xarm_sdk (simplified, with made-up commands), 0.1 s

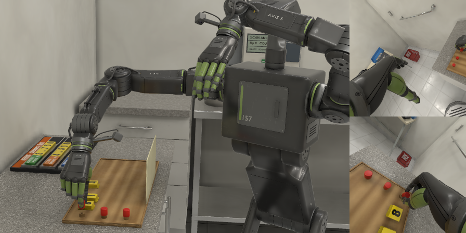R 562 -327 55, -1 1 -100, 87 49 0, 6, tips 15 31 124, 16 61 125, 6 43 73, -10 40 65, -21 39 59. L 427 -9 402, 0 0 -100, -100 0 0, 96, tips 15 12 123, 21 -106 124, 4 -106 125, -13 -107 122, -28 -104 102. Base. Camera 1494 594 671, -80 -53 -27, -56 83 3
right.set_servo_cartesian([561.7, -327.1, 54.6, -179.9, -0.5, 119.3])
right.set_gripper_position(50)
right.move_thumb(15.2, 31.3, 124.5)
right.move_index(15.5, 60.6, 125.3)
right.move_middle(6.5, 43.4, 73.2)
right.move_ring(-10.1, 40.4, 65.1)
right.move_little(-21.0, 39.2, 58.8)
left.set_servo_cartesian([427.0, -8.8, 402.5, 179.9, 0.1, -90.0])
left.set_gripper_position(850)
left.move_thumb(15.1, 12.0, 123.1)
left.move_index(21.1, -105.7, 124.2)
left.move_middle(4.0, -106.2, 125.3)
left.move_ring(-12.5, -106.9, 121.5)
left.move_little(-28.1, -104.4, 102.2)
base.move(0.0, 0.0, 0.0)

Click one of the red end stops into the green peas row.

right.set_servo_cartesian([559.6, -330.5, 70.2, -179.9, -0.6, 118.8])
right.set_gripper_position(0)
right.move_thumb(16.2, 43.2, 120.8)
right.move_index(17.3, 49.8, 122.1)
right.move_middle(6.5, 43.4, 70.2)
right.move_ring(-10.0, 40.4, 62.1)
right.move_little(-20.0, 39.2, 55.8)
left.set_servo_cartesian([427.2, -8.5, 402.3, 179.9, 0.1, -90.0])
